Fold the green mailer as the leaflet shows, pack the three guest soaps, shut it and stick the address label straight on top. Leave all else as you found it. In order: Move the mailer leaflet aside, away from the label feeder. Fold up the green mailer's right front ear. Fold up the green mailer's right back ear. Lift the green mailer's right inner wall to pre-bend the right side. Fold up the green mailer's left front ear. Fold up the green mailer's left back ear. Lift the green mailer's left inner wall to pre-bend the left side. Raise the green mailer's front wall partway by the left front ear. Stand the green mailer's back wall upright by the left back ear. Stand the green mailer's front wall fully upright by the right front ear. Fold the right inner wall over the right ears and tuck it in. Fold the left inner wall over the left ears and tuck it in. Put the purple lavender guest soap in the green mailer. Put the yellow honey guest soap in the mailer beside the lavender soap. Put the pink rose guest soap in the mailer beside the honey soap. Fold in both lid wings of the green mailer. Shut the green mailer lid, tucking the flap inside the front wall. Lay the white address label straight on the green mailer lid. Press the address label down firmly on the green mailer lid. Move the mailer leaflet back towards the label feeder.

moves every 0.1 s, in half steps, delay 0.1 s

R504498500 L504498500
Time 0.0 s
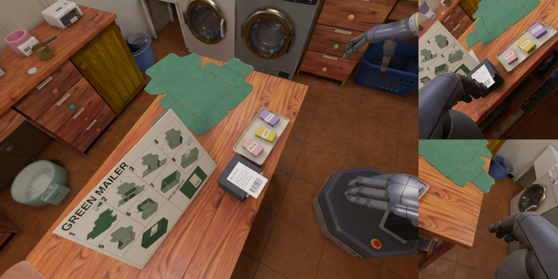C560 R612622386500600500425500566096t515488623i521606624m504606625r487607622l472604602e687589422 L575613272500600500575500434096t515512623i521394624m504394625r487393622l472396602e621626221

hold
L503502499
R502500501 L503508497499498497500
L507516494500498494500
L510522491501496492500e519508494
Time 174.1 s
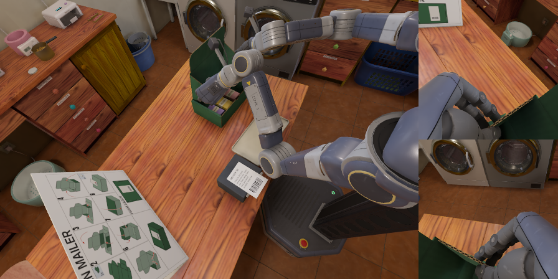C560 R511639424429568517547529584000t515537624i524550626m506552624r490543556l478542550e603615421 L477639382470569566574472562000t515464624i523449625m505449625r490458556l478459551e537648309

R521542474510500512500e528558478 L528540487512502513500m499513493
R520548476510500512500t508527488i496485493e532566472 L526546488514502514500
R515550478510500512500e534566466 L523550491514502514500
R511546483508498512500e533560463 L519548494511502511500
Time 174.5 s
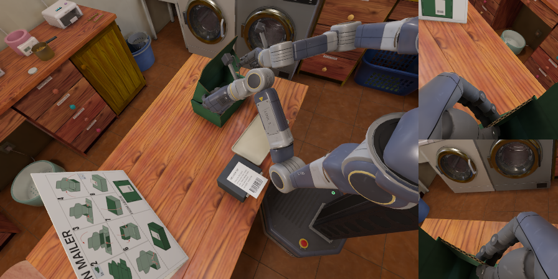C560 R515646420422558524546526585000t515538624i523550626m506552625r490543556l478542550e610628416 L481646378462558572576475561000t515463624i523449625m506448626r490458556l478459551e546655297

R508540486507498509500e529552464 L515542495507502505500
R504532489e520540469 L511534498504502501500
R501524492e510526478 L508526501
R500516496e505514487 L505518504
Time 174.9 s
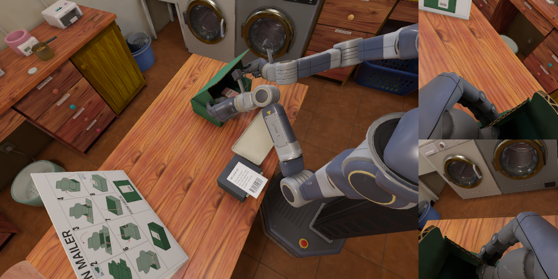C560 R517652418419552527545524586000t515538624i522551626m506552625r490543556l478542550e614636409 L484652377458552574576476560000t514463624i523449625m506448626r490458556l478459551e551657291

hold
Lt503476490i498509496m499514492
hold
hold
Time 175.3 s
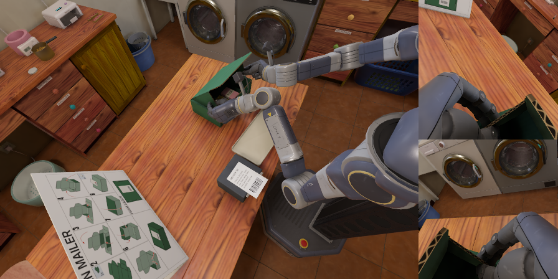C560 R517653417419552527545524586000t515538624i522551626m506551625r490543556l478542550e615637409 L484653377458552574576476560000t514463624i523449625m505449626r490458556l478459551e551657291

Le488498498
Le479498494
Rt506527488i498485494 Le473496492
Le471496491
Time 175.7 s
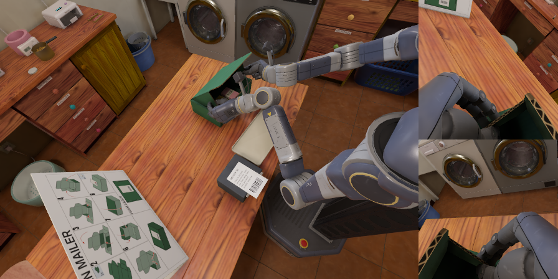C560 R517653417419552527545525586000t516538624i522551626m506551625r490543556l478542550e615637409 L484653377458552574576476560000t514463624i523449624m504449625r490458556l478459551e548656289

Le469494490
Rt502527488i491485493 Le468494490
Le463492490
Le459490489
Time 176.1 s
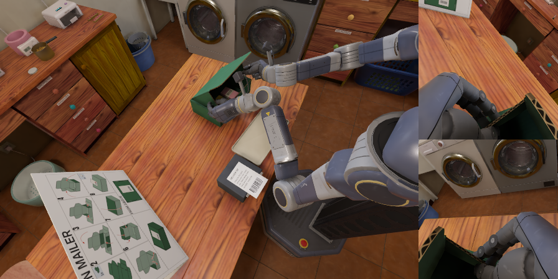C560 R518654418419552527545525586000t518537624i528550626m506551624r490543556l478542550e615637409 L484653377458552574576476560000t514463624i523449624m504449625r490458556l478459551e541655287

Le457486490
Le453484488
Ri491484492m500493496 Lm501514491e449482489
Le446476490
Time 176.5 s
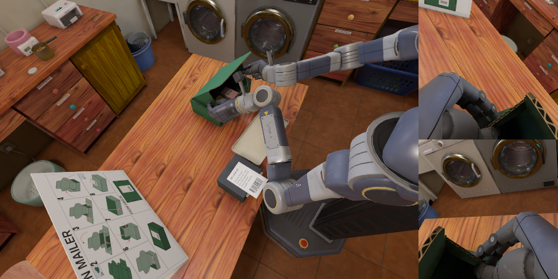C560 R518654418419553527545525586000t518537624i528550626m506551624r490543556l478542550e615637409 L484653377458552575576476560000t514463624i523449625m504449625r490458556l478459551e532652285

Le444472489
Le456476492
L500506500t501475490m500514492
hold
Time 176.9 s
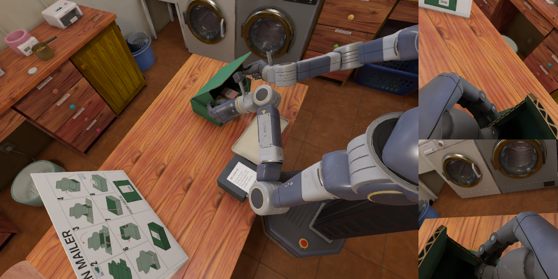C560 R517654418419553527545525586000t517537624i525551626m507551624r490543556l478542550e615637409 L484653377458552575576476560000t515463624i523449624m505449625r490458556l478459551e523648283

hold
Rt502525490i495485494m499494497 L501506503
Rt501511497i497493498m499497499
Rt500499500i499500500m500501500
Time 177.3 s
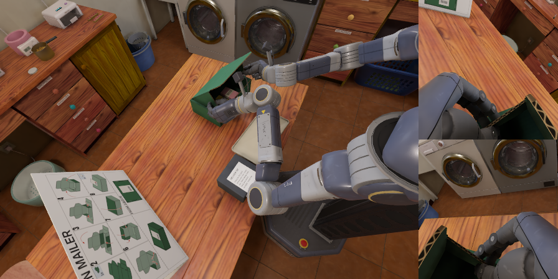C560 R517654418419553527545525586000t518537625i528550626m507551624r490543556l478542550e615637409 L484653377458552574576476560000t514463624i523449625m505449625r490458556l478459551e523648283

Rt499499500i498503500m500502500
Rt500498499i501506501m501503500
Rt500498499m500504500
Rt500498499i501506500
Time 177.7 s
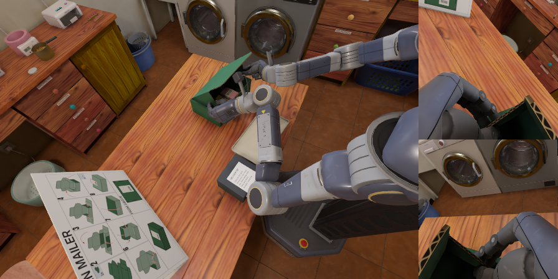C560 R517654417419553526544525586005t517534624i525552626m507554624r490543556l478542550e615637409 L484653377458552574576476560000t514463624i523449624m505449625r490458556l478459551e523648283

Ri500506500m500502500
Rt500501500i500507499
Ri499503498
Ri500499499
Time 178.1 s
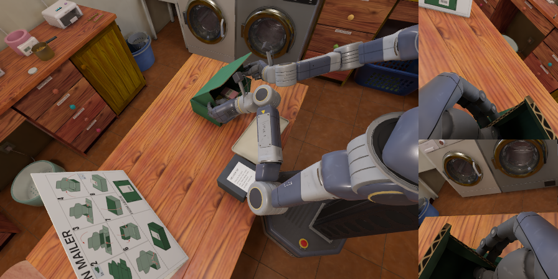C560 R517654417419553526544525586010t517533624i526560626m507556624r490543556l478542550e615637409 L484653377458552574576476560000t514463624i523449624m505449625r490458556l478459551e523648283

R516496487i500496500e511514489
R539494472500498500500
R553492484502490494500
R557490509504482489500i499498500
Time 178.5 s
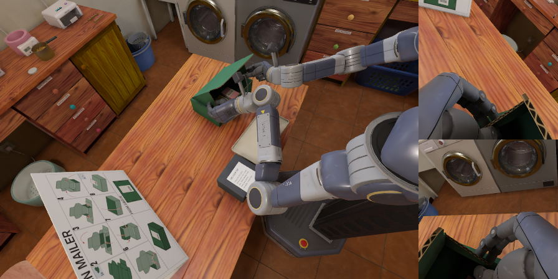C560 R524653414419554524541523588008t517534624i526557626m508557625r490543556l478542550e621640407 L484653377459552575577476559000t514463624i523449624m505449625r490458556l478459551e523648283

R555490530506476483500i499499500m500501500e574482526
R548490538506472479500t499501500i499503500r500499502l500499501e572468536
R531476520506470479500t498501500m499502500r500498506l501498505e544462536 Li498508497m500515491
R510460491506470479500r500498504l501497505e505462536
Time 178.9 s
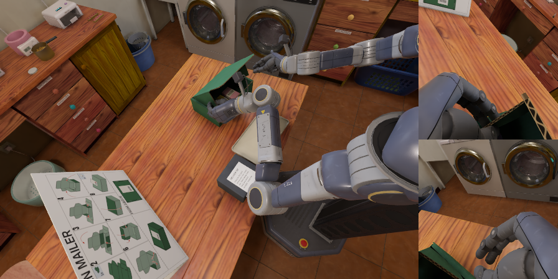C560 R534650419424565510525514596008t516535624i525558626m507558625r490542558l478541552e635635413 L484653377459552575577476559000t514463624i523449625m505449625r490458556l478459551e523648283

R496448471508470479500i499501500m499501501r500498506l501499506e477458538
R490446464508470479500i499500500r500499505e463456535
R490446464506472479500r500499505l500500503e457454533
R491444467506472479500r500500502e454450532
